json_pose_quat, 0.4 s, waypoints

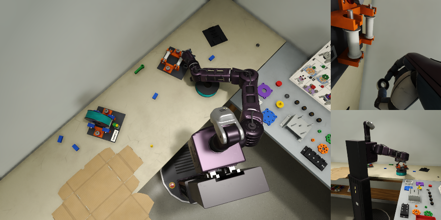R 644 -99 110, 69 -53 -49, 68 72 17, 9, tips 15 23 91, 15 53 92, 5 38 53, -9 36 47, -18 35 43. Base. Camera -25 211 1305, 29 -6 -96, -25 -97 -1
{"arm": {"position": [0.644, -0.099, 0.110], "rotation": [0.492, 0.357, 0.786, -0.117], "gripper": 0.009, "thumb": [0.015, 0.023, 0.091], "index": [0.015, 0.053, 0.092], "middle": [0.005, 0.038, 0.053], "ring": [-0.009, 0.036, 0.047], "little": [-0.018, 0.035, 0.043]}, "base": [0.000, 0.000, 0.000]}

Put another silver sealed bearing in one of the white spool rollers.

{"arm": {"rotation": [0.490, 0.358, 0.787, -0.114], "gripper": 0.000, "thumb": [0.014, 0.027, 0.089], "index": [0.016, 0.048, 0.089], "ring": [-0.009, 0.035, 0.048], "little": [-0.018, 0.033, 0.044]}, "base": [-0.025, 0.040, 0.009]}
